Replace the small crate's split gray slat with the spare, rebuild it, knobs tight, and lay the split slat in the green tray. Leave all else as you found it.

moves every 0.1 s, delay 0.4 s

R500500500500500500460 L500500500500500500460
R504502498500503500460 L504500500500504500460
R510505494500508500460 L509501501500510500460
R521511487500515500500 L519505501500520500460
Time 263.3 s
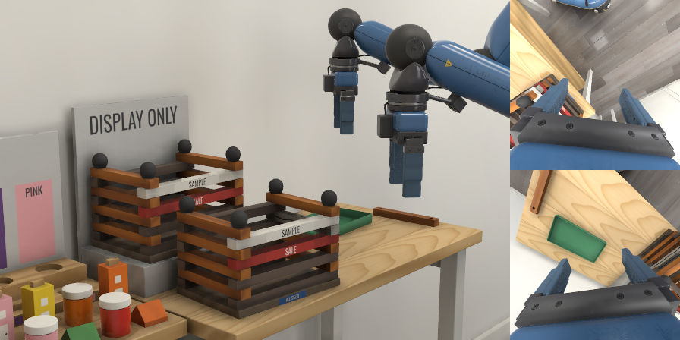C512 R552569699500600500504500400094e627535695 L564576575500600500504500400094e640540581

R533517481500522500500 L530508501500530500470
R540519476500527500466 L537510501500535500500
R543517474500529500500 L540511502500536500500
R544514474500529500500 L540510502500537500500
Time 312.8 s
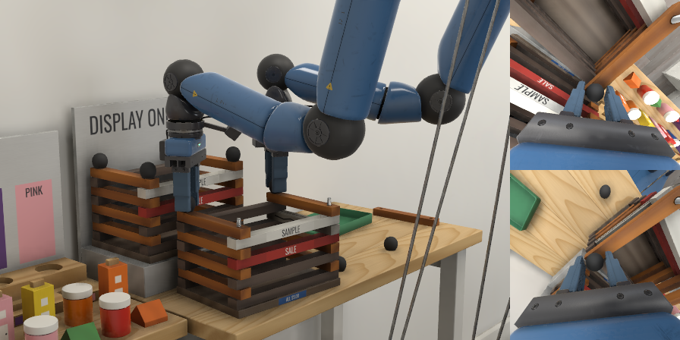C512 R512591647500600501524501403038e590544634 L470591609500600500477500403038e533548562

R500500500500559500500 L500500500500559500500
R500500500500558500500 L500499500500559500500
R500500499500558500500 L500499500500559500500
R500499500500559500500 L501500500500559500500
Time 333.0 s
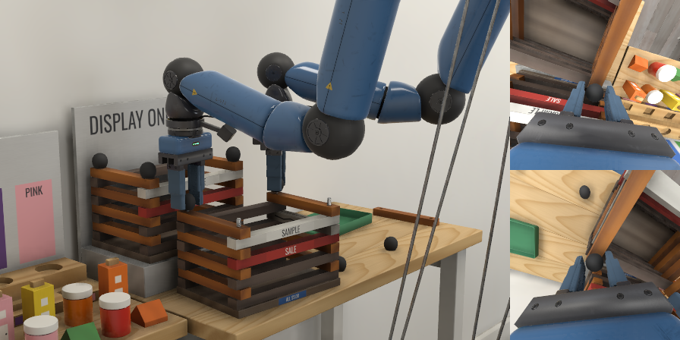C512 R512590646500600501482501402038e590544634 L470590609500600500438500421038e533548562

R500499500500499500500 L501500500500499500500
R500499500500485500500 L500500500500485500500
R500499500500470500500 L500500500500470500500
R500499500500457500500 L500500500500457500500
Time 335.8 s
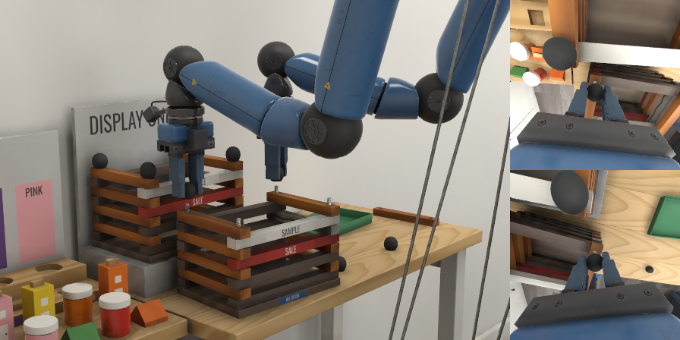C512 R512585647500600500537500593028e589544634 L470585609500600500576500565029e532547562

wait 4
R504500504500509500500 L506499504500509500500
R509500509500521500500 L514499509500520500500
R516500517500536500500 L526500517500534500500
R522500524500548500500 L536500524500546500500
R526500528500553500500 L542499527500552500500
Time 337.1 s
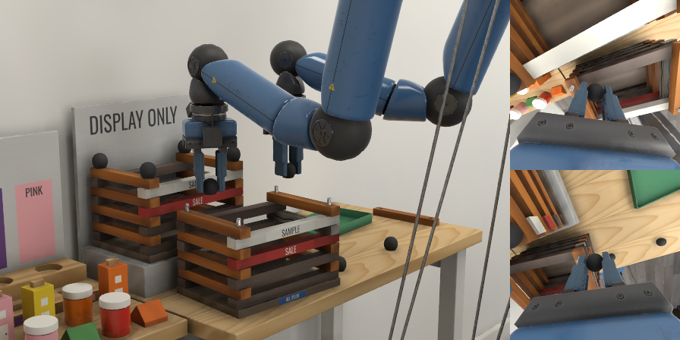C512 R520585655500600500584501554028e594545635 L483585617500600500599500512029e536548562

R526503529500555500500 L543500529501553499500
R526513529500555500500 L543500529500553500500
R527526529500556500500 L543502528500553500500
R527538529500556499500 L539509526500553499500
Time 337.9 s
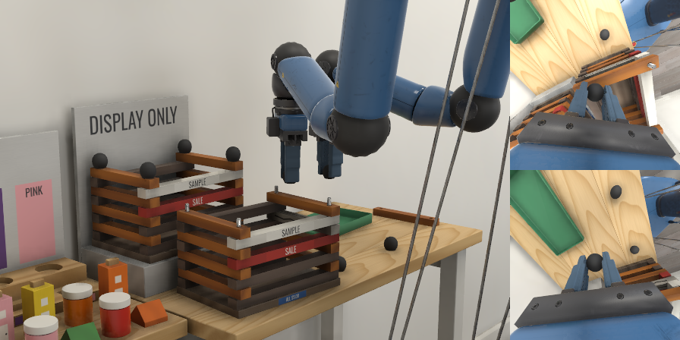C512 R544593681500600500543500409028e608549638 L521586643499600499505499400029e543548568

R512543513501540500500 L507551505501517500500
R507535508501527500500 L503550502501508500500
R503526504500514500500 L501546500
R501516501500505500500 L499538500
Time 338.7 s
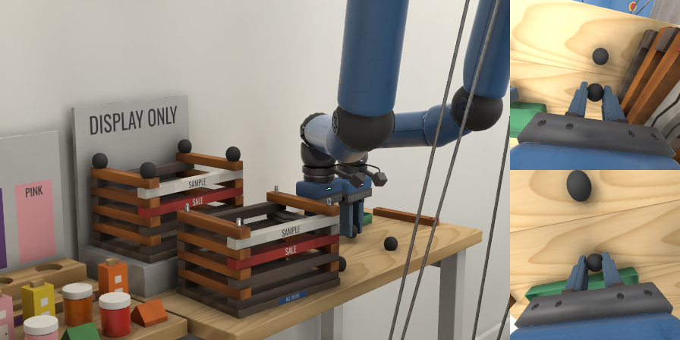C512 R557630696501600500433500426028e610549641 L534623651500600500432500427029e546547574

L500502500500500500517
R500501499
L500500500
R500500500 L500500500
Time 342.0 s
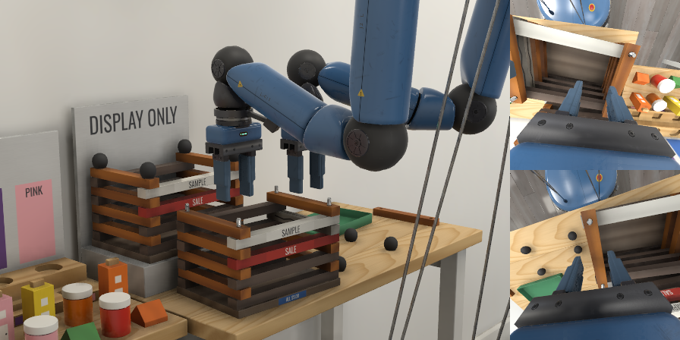C512 R527588632501600501426501433046e604548629 L493585603501600500427501431046e548550551

L497503497
L499501499
hold
hold
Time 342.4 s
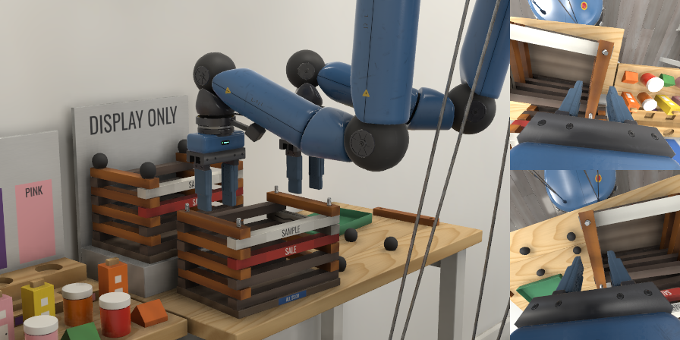C512 R526588631501600500425500433046e604548629 L484588594500600500426500433046e548550550

L501500500500501500500
hold
hold
R500503499 L500503500
R500507499 L500507500
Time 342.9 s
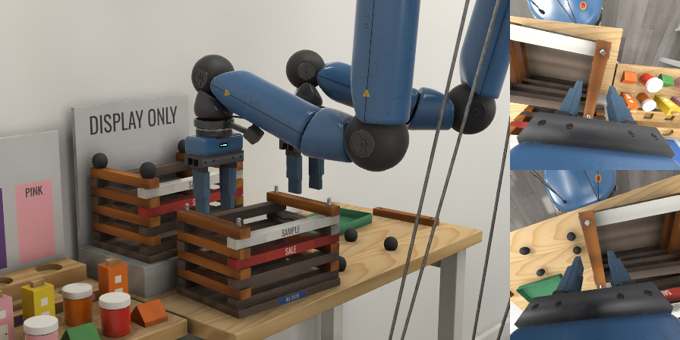C512 R526588631501600500425500433046e604548629 L484588594500600500426500433046e548550550

R501512500 L500511500
R501515500 L500514500
R500514500 L501514500
R500511500500500500460 L501511500500499500460
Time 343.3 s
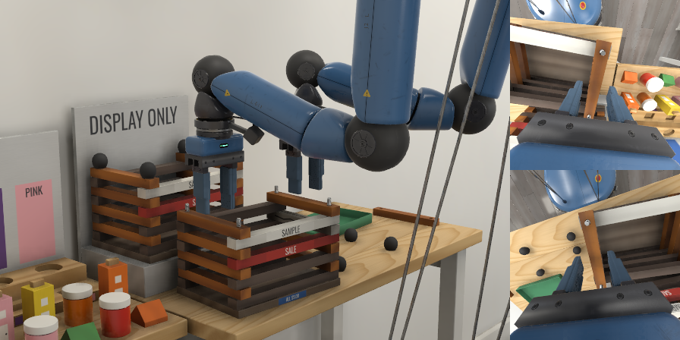C512 R526589631501600500425500433046e604548629 L484589594500600500425500433046e548550550

R501506500500500500460 L500506500500499500460
R501503500500500500460 L500502500500500500460
hold
R500500500500500500460 L500500500500500500467
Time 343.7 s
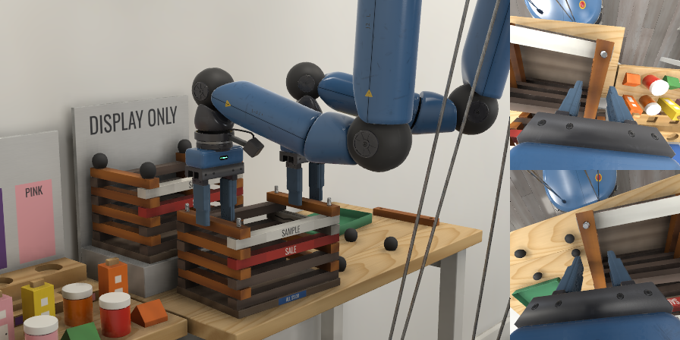C512 R526595631501600500425501433046e605548629 L484595594500600500425500433046e549550549

R500499500500500501471
hold
R500500500500500500500
hold
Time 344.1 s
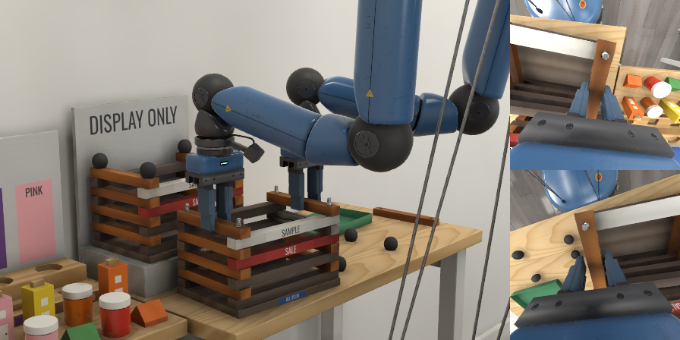C512 R526597631501600500425501433029e605549629 L484596594500600500426500433024e549550549

hold
hold
R500499500
R500498500 L500498500
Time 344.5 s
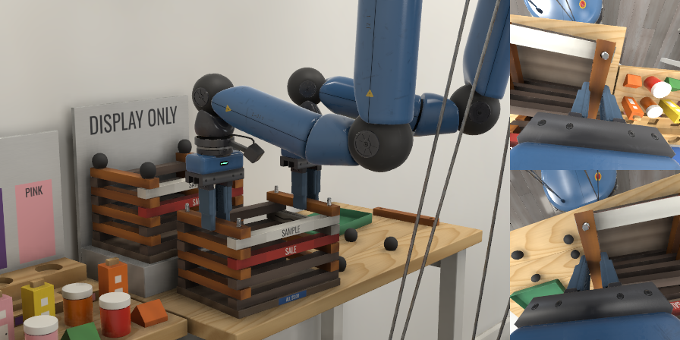C512 R527597631500600500425500433023e606549629 L484596594500600500426500433023e549550549

R500494500 L500493500
R501488500 L500488500
R501481500 L500481500
R500477499 L500477500
R500481499 L500480500
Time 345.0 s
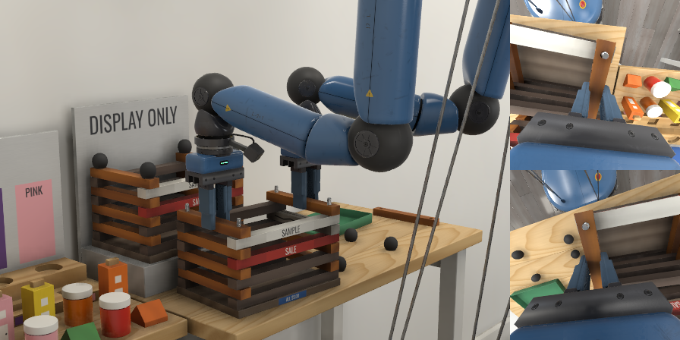C512 R526596631500600500425500433023e605549629 L484596594500600500426500433023e549550549

R500487500 L500487500
R500493500 L500493500
hold
hold
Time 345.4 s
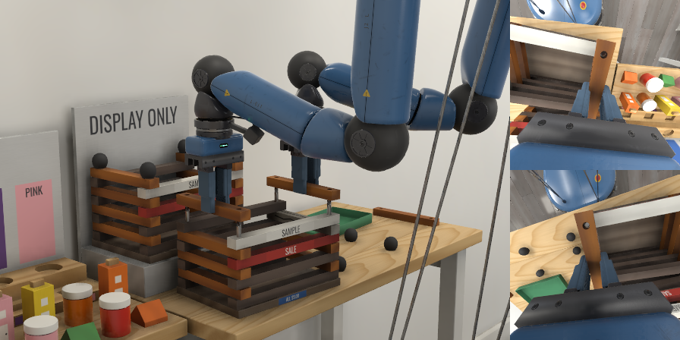C512 R526589631500600500425500433023e604548629 L484589594500600500426500433023e548550550

hold
R505500506 L505498506
R511500513 L511497513
R521499523500499500500 L520497523500499500500
R530500532500498500500 L528499533
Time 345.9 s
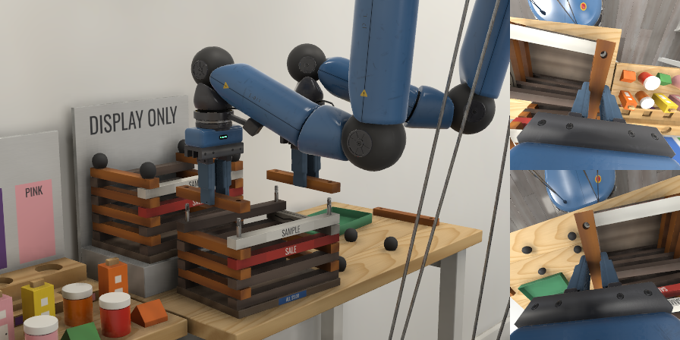C512 R527585631500600500425500433023e603548629 L484585594500600500426500433023e547550551

R534500537 L532499538500499500500
R535500538501499500500 L534499539501498500500
R535500538501498499500 L534499540
R534501538 L533499540501499499500
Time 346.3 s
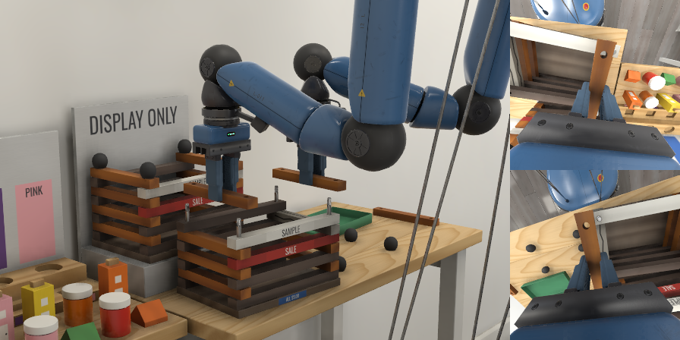C512 R531585637500600500426500433023e608549630 L489584599500600500426500432023e547550551

R534505539501499500500 L533498540500498499500
R535512539501498500500 L533497540
R535526539 L534498540501499500500
R535539540501498499500 L534502540501498500500
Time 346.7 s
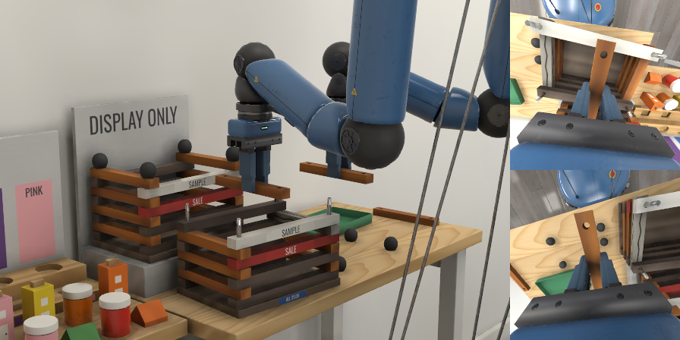C512 R547585653500600500428500431023e619550630 L503584617499600500428499431023e547550554

R535547539 L534515541
R534551538501499500500 L533530540501499499500
R531552535501498500500 L532542539501499499500
R526549530 L529549536501498500500
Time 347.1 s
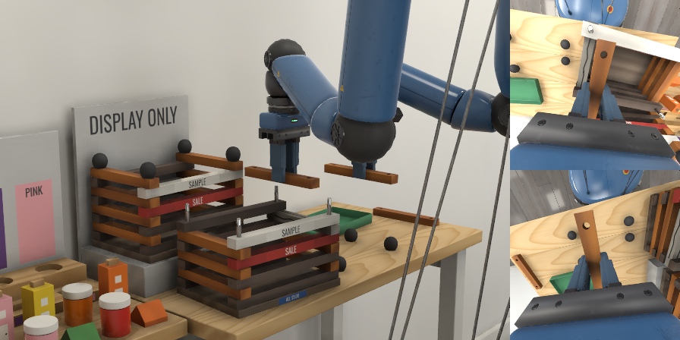C512 R562592670500600500429500429023e626550626 L518583634499600500429499429023e545549563

R521543523501499500500 L525552531
R516536518501499500500 L521552525501499499500
R510526511 L515548518501499499500
R505518505 L510543512501499500500
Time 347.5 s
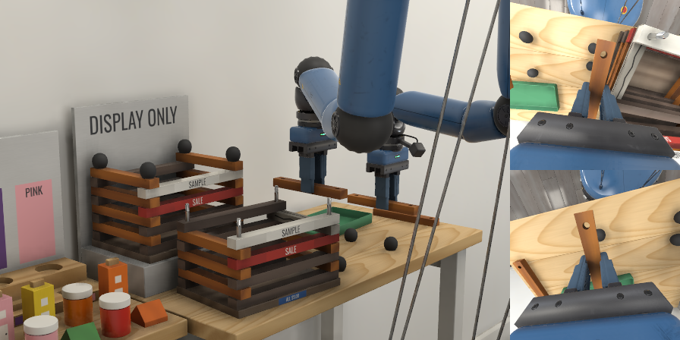C512 R576613686500600500431500428023e626550624 L533595651500600499431499428023e546547574

R501510502 L504536506
R500504501 L501528502
L500518500
R500501500500500500523 L500510500
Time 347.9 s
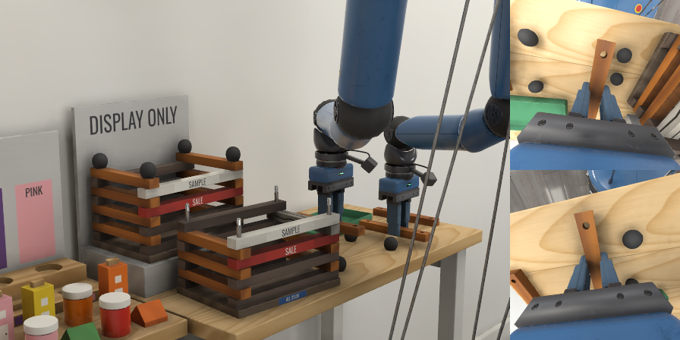C512 R584629694500600500432500427023e623550628 L542618663500600499432499427023e547543585

L499505500
L499502500500500500523
hold
L500501500
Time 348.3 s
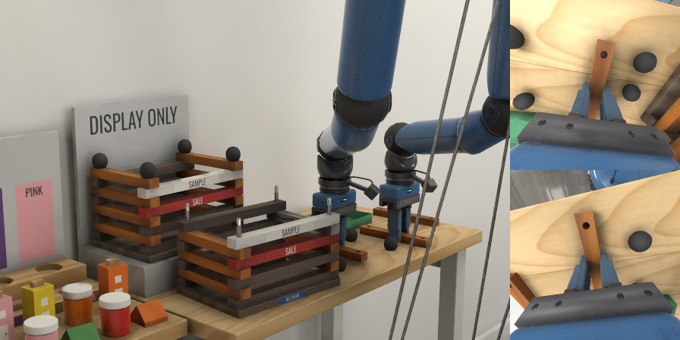C512 R584632695501600500432500427023e622550629 L544630664500600500432500426023e548540591

hold
hold
hold
hold
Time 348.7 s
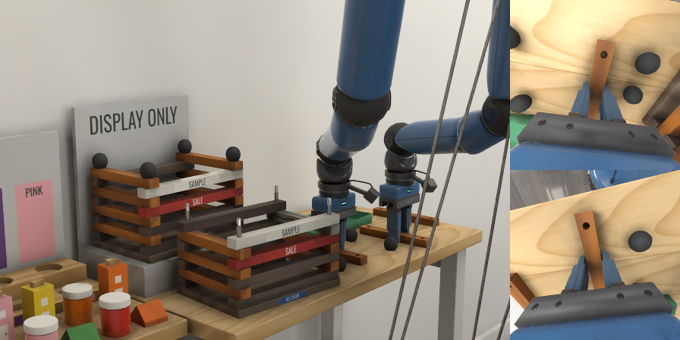C512 R584632695501600500432500427035e622550629 L543632664500600500433500426023e547539592

hold
R500492499 L500492500
R499483499500499500500 L499483499
R494469495500496500500 L497470493500505500500
R487458490500493500500 L493458485500510500500
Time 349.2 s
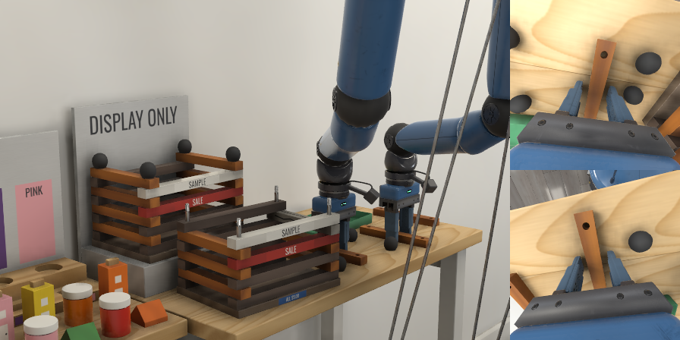C512 R584632695501600500432500427046e622550629 L543632664500600500432500426046e547539592

R477453483500488500500 L487453474500516500500
R468452477500484500500 L482453464499522500500
R461451473500481500500 L478455458499526500500
R458451471499480500500 L476458455500528500500
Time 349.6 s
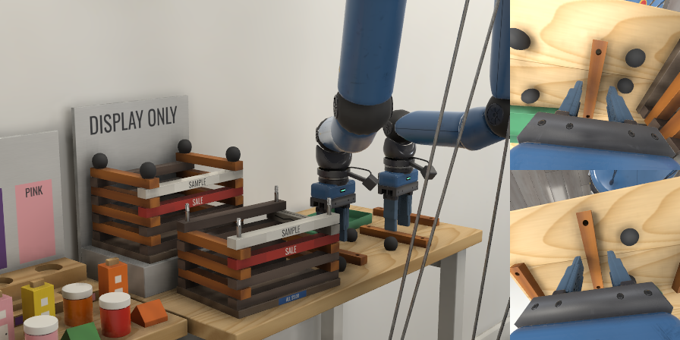C512 R583625694500600500434500425046e623550627 L543624664500600500430500428046e548542587

R457456470499480500500 L476467453499528500500
R457464470499480500500 L476478453499528500500
R457477470499480500500 L476488454499529500500
R456488470499479500500 L476496453499529501500
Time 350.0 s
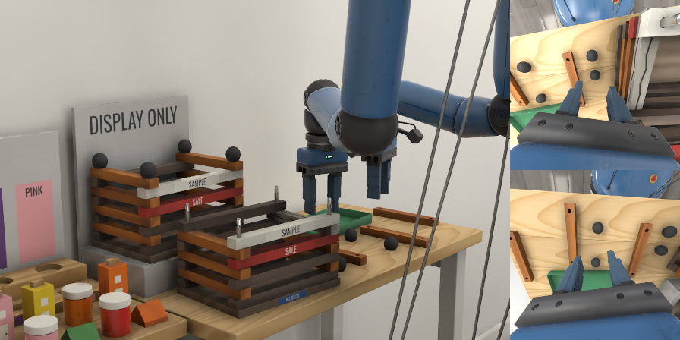C512 R568601683500600501456501410046e625550626 L534601647500600501409500457046e547548570

R456495469499479500500 L476500452499528501500
R456498469500480500500 L476501453500528500500
R456499470500480501500 L476501455500528500500
R457500470499480501500 L477501457499528501500
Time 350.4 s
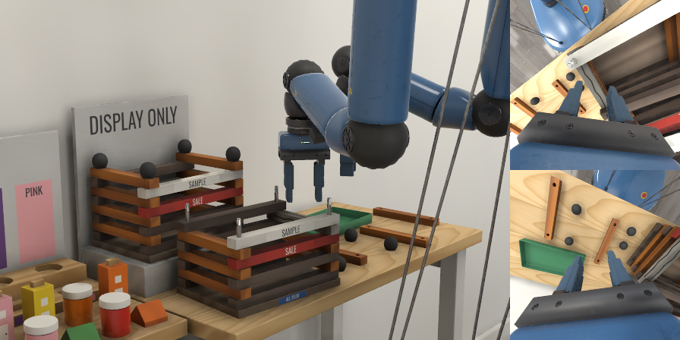C512 R549588670501600501484501401046e617550632 L524593626500600501400500499046e548550554

R457500470499480500500 L480500462499528501500
R458500470500480500500 L484500469499527500500
R459499472500480501500 L488501477499522500500
R462500474499480501500 L491501484500516501500
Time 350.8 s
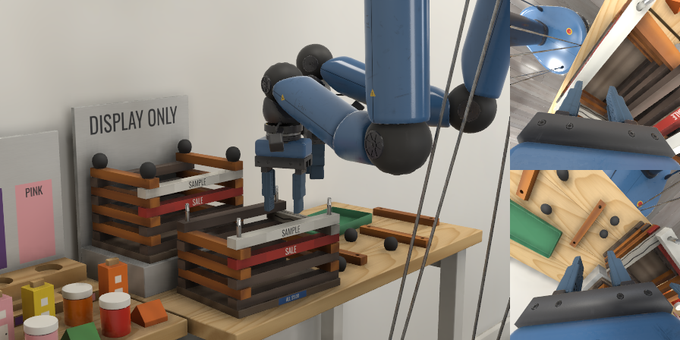C512 R530587657500600501515501401046e606548634 L514593606500600501409500540046e555550541

R468505477499481501500 L496501491500509501500
R475510482500482501500 L499500497
R482512487500486500500 L500499499500501500500
R489512492500491500500
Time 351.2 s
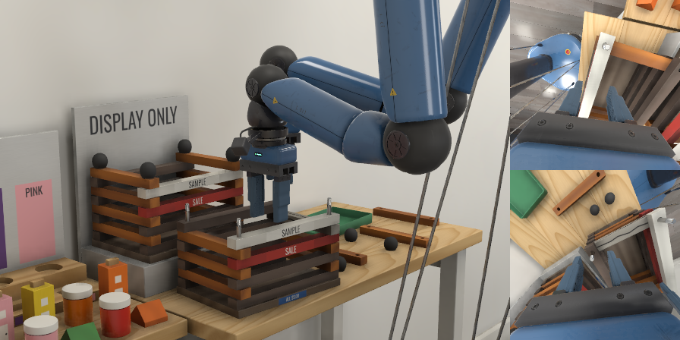C512 R512587644500600501545501411046e591544633 L507593594500600500429500570046e561549537

R494508496500495501500 L500500500
hold
R500500500
hold
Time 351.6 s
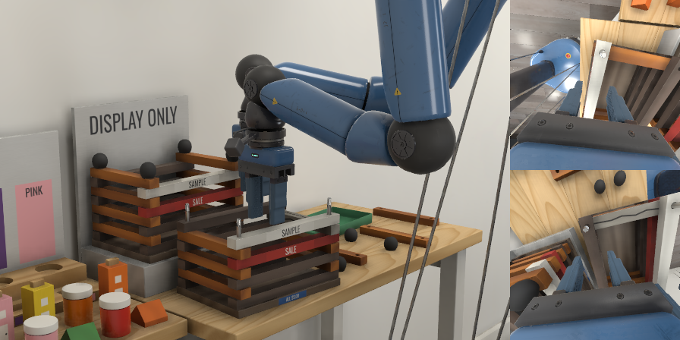C512 R502591637501600501565500424046e581540631 L507593592500600501433500575046e562548537

hold
R500503500 L500503500
R500507501 L500507500
R501512501 L500512500
